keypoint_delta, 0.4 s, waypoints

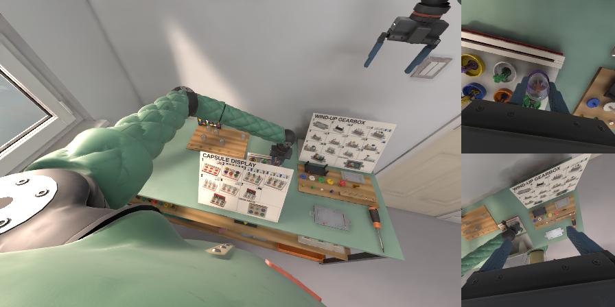R 527 244 557, 0 100 0, 93 0 -38, 110. L 270 779 534, -1 100 1, 98 1 -22, 39. Base. Head 22 52. Camera 838, 0 79 61, 100 1 0

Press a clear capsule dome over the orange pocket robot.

R500501500500499501500499501 L500504500490499502511499497
